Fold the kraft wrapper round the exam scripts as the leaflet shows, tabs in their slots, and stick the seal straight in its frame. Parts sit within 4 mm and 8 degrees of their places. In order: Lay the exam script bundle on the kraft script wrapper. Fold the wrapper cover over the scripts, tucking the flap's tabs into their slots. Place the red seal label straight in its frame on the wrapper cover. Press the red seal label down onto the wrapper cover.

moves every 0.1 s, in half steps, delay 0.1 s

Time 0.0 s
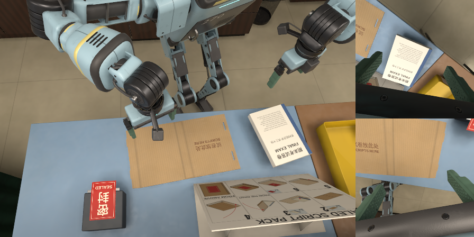C565 R490662322500600500412500452110e431610371 L592659362500600499588500548110e648623412

hold
B498500496
B491499484
B483499469
B474499455
B468498443
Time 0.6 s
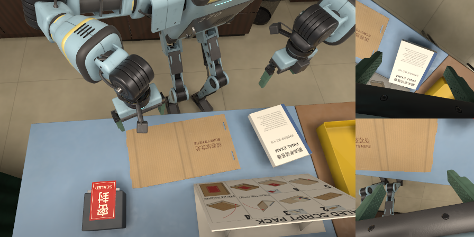C565 R476662332500600500409500459110e420609386 L580659363500600499591500541110e640623409

B463498434
B461499429
B460499429
B461499431
B465499437
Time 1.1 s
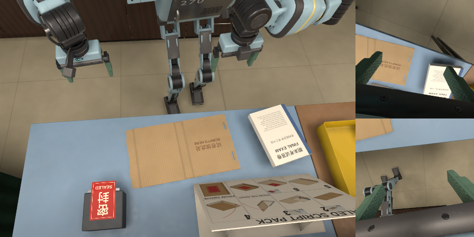C565 R434662371501600500401501484110e395610438 L543658375500600499599500516110e613623403

B471499446
B477499458
B485499473
B494500488
hold
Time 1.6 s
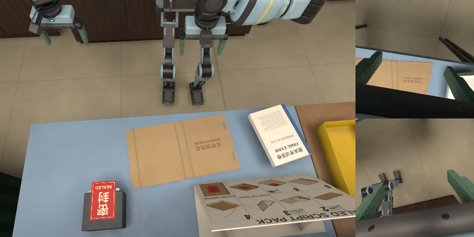C565 R417661397501600499400501498110e387610467 L526658386500600499600500502110e598623403

hold
hold
hold
hold
hold
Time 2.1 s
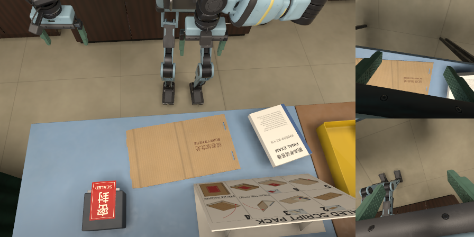C565 R417662396500600500400500498110e387610467 L526658385500600499600500503110e599623403

hold
L502512501509492512460e525504501
L503526502521482527460e547520503
L509536501532468543460e574554505
L513540498540458554460e593590512
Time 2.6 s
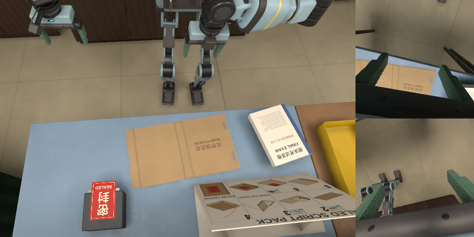C565 R417662396500600500400500498110e387610467 L527663385481597511597517517076e608628404

L518538497543452556470e596610523
L521534496542448554500
L524530496542444551500
L527530493542442551500
L530526490541442548500
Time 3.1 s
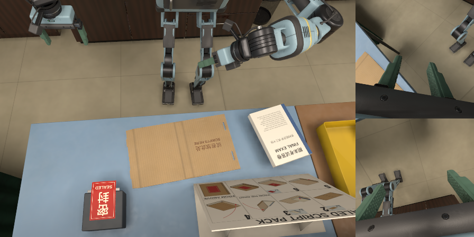C565 R417662396500600500400500498110e387610467 L533672384428566521558542570046e634655415

L531522488540440545500
L526518488541438544500
L522512487543438545500
L517504484543440545500e548534571
L515498479542440547500
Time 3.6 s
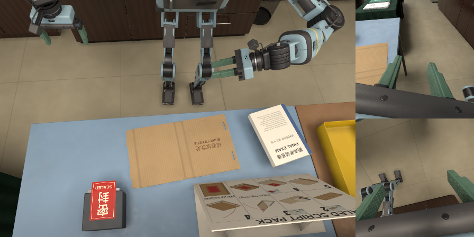C565 R417662396500600500400500498110e387610467 L540676380404527489494519598046e650670436

L516492474542442547500
L519486469544444548500
L523486465543444549500
L530488462543444552500e513478506
L541492459543444552500e506496506
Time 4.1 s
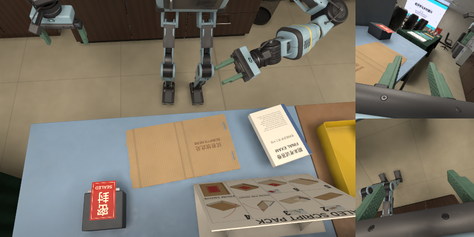C565 R417662396500600500400500498110e387609467 L546673372416497445449466579046e656669444

L550502460543446552500e498518508
L558512463542446554500e492530509
L563518466541444553500
L569528474539444552500
L574540482539442552500
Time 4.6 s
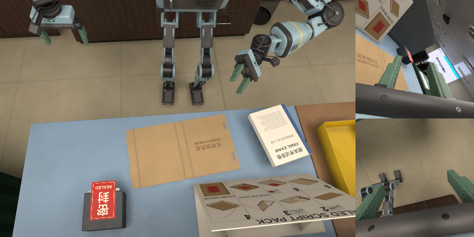C565 R417662396500600500400500498110e387610467 L561677363457494410451418528046e654677447

L581548490537440551500
L583554501535436550500
L586562517532434547500
L583564529528432543500e467548513
L572556536521440534500e469542509
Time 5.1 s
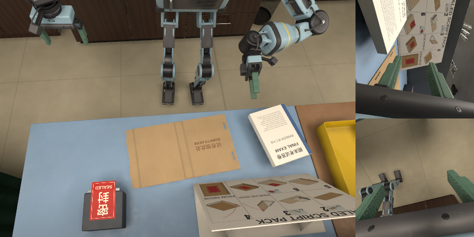C565 R417662396500600500400500498110e387609467 L584693366512518402492402481046e647690451

L556542534516452524500e473534509
L531524521511472513500
hold
L500500500500498500500
hold
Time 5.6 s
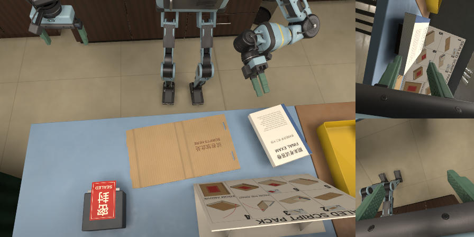C565 R417662396500600500400500498110e387610467 L591698371530528409509404473046e644694452

L502502497
L507518485
L510534471
L514544462
L514542457
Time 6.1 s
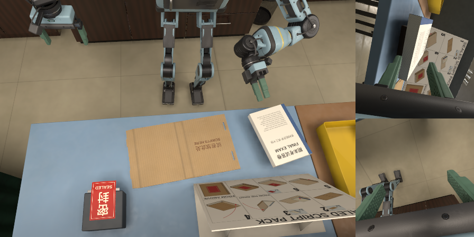C565 R417662396500600500400500498110e387610467 L593705365531528409508404474046e644695453

L513530459
L512516465
L510510468
L510506468
L511502467e498492485
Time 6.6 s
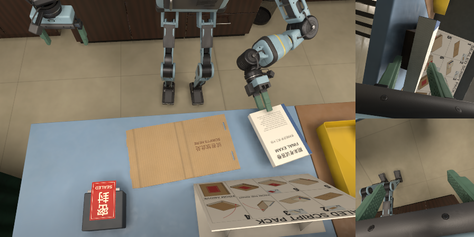C565 R417662396500600500400500498110e387610467 L596710356531528409508404474046e642695450

L510500471e499492486
L508502484e498496492
Le499498497
hold
L500500500500500500460
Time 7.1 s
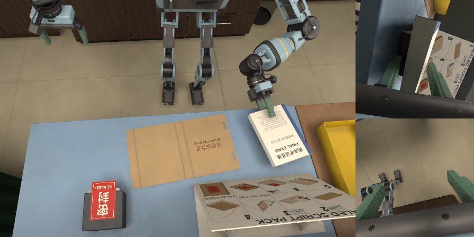C565 R417662396500600500400500498110e387610467 L598710352531528409509404474046e642693449

L500500500500500500460
L500500500500500500460
L499502502500500500466
hold
hold
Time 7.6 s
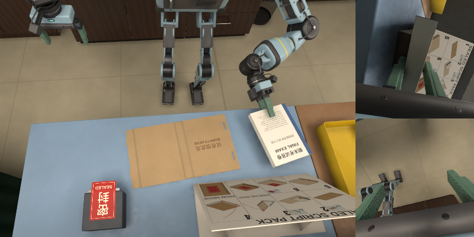C565 R417662396500600500400500498110e387610467 L598709351531524408508403477031e642694449

hold
R506522487489510491460 L500496500506500501500
R512546472478520482460 L500484500502500501500
R521560461470526472460 L499476502500500500500
R531562456464528467460 L499476502502500501500
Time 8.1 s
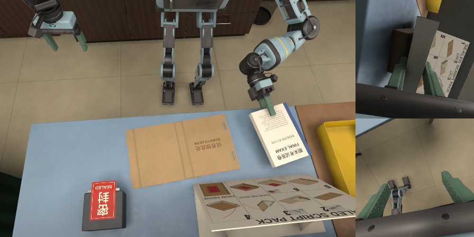C565 R420670391511598485401513509077e383621470 L598705351531520407506402481026e643693449

R546560451460526462460 L497470505502500501500
R564550445454520456460 L491458511500500500500
R577538439448518454460 L478448513497500501500
R583520436444516457466 L450452502493502500500e472504469
R585508433444514461500 L420472493494506499500
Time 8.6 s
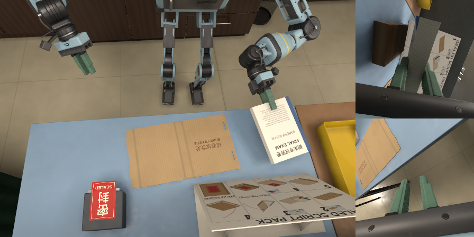C565 R437682376540572443417555512005e383661475 L592695353531519407506402482024e641693445

R580506427454518468500e540606480 L403488486497506498500
R574512424465524472500e558614458 L397496484494506499500
R569524420484534472500e582624438 L395500483494508499500
R567536424501540468500 L394500485496510500500
R567542428515544464500 L394500485496508500500
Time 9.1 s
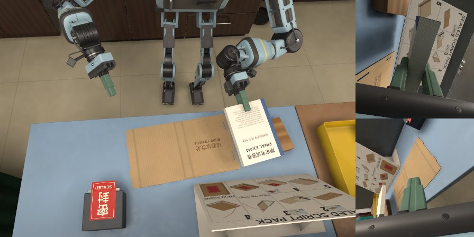C565 R457686355537544418440579515000e402692462 L565694349525518405504402482024e620699434

R567542436521546461500 L394502485496506500500e416506468
R568536445521546461500 L397500484496506500500e418500469
R565530455520544463500 L403502486496508500500e423498477
R555522468517538468500 L421514492e437502488
R540514480512528477500 L445526495497504498500
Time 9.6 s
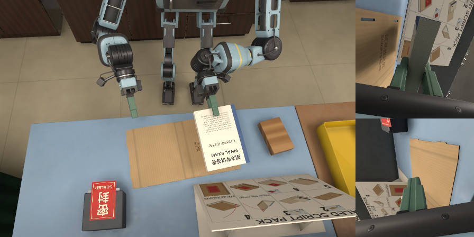C565 R475695341520549415482587546000e435710446 L539696345520518404504402483024e599699427

R520510491506516487500 L472538497
L493538500497502501500
L501522503
L502504501
hold
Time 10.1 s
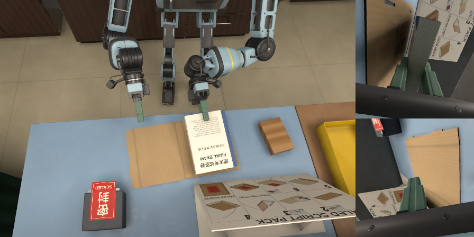C565 R477696340517550415491587549000e441711445 L536704344518518403504402482024e596701428

R502500501
hold
L502496501494500499500
hold
hold
L499496502
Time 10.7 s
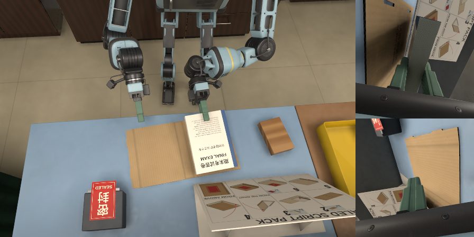C565 R477696340517550415491587549000e441711445 L536704344519518403503402483024e596701428

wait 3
L500502500
L500510500
L502514501
L502512501500500500528
L501506498
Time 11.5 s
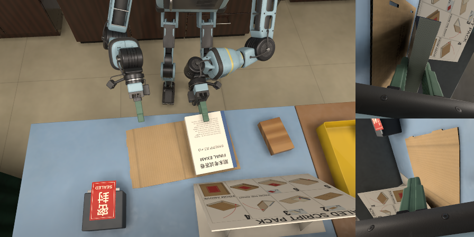C565 R477696340517550415491587549000e441711445 L536707344518518403503402483024e596702429

hold
L500500500
hold
hold
hold
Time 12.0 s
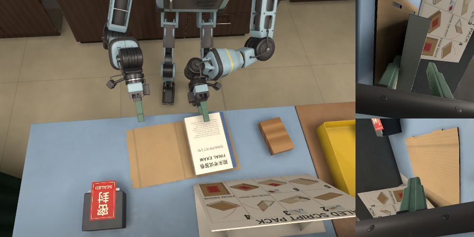C565 R477696340517550415491587549000e441711445 L536707344518518403503402483052e596702429

hold
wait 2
L500502500509500501500
L501504498519500504500
L501504498527500505500
L501506498534500506500
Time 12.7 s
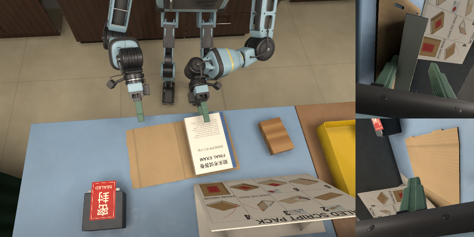C565 R477696340517550415491587549000e441711445 L536708344518526405505404474052e595702429

L498508499536500506500e489486484
L499508502538500507500e487484483
L499506506538500507500e486486484
L498506508534500506500
L497506510527500505500
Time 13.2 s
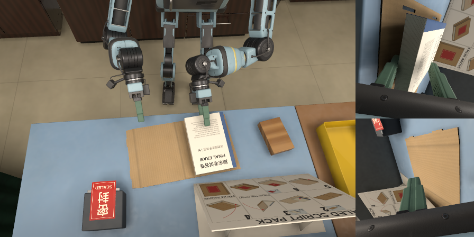C565 R477696340517550415491587549000e441711445 L536710344516558420511418443052e592698425

L497502512521500504500
L498500515515500502500
L496498519511500502500
L496494521508500502500
L495484523506500501460
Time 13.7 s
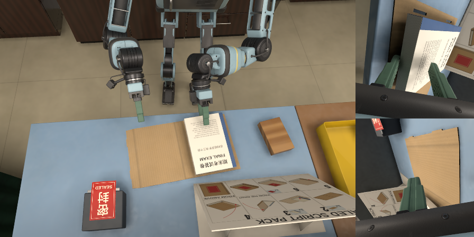C565 R477696340517550415491587549000e441711445 L535711348513570430513429431052e590698424

L498468520504504500460
L500458512502510501460
L509470496497524501471
L514490485497540501500
L519502481497548501500
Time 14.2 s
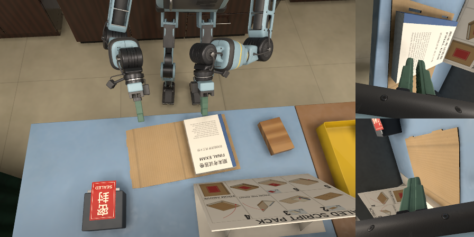C565 R477696340517550415491587549000e441711445 L535703351504571430504430429000e597697424

L519500481496552502500
L519500481496552502500
R503500499 L519498481496552502500
R516510500 L518500483497552501500
R535520500 L519500484497552501500
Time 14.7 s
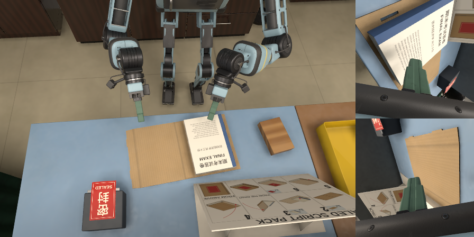C565 R478696340517550415491587549000e442712445 L540703345470569434472428437000e616693425

R549530500 L520498486498550503500
R556534501 L520498486498548503500
R547532500 L516500489496540502500
R535522500 L511498493497530501500
R519512500 L504500498500518500500
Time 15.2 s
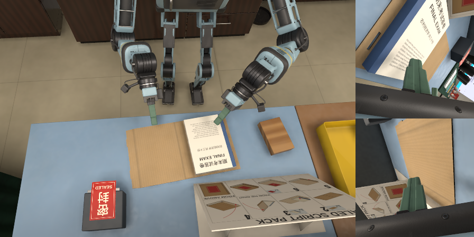C565 R490704340517550415491587549000e451714447 L545703342444567451450426456000e625686425

L501500498500506500500
hold
hold
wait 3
R498500499 L500502500
hold
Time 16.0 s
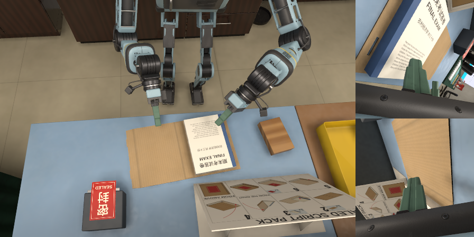C565 R492705340517550415491587549000e452715447 L546703342442567454448426458000e625686425

hold
hold
R500512500e491500504
R497526501
R497534501
R497534501
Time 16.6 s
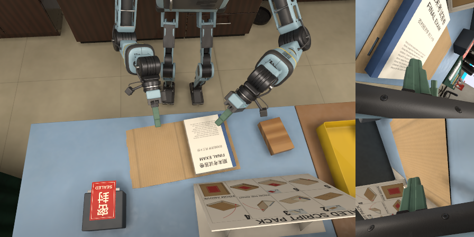C565 R491708340517550415491587549000e450715448 L546703342442567454448426458000e625686425

R499534502
R499532502
R500532500
R499530502
R498518515500506500500
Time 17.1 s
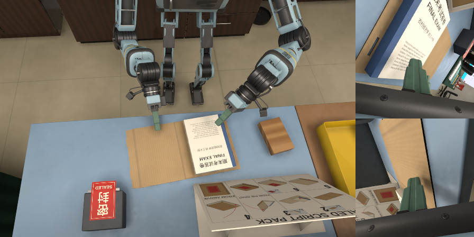C565 R491717340517550415491587549000e451717452 L546703342442567454448426458000e625686425

R496512530502514501500
R494514541504516500500e522516537
R496512542504518500500e520514536
R496512542504518500500
R496514545504516500500
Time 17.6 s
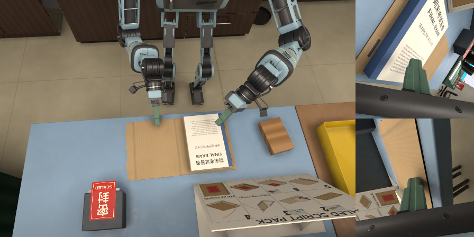C565 R490717347506548413497587548000e456720460 L546704342442567454448426458000e625686425

R495514544504516500500
R496510542504516500500
R495494527504510500500
R491476515502504501500
R476464509488500500500
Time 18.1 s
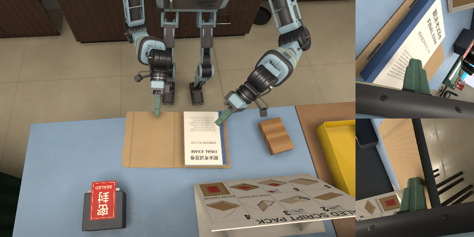C565 R489716356496549413502587549000e461722467 L546704342442567454448426458000e625686425

R462468512478500501500e459502533
R449474518471498501500 L499500502
R444476520469498500516
R444480520468498502500
R445484521467498501500
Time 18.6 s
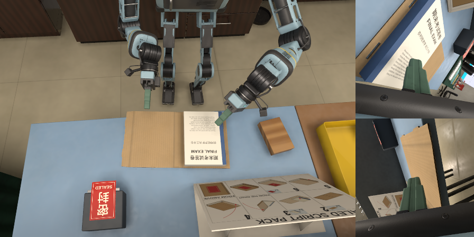C565 R477708360497528404501596528000e449722480 L545703342442567454448426458000e625686425

R445488521467498501500
R448492520471500501500e490494559
R460496516476500502500e501496545
R472498511483500501500e509498531
R485500505491500499500
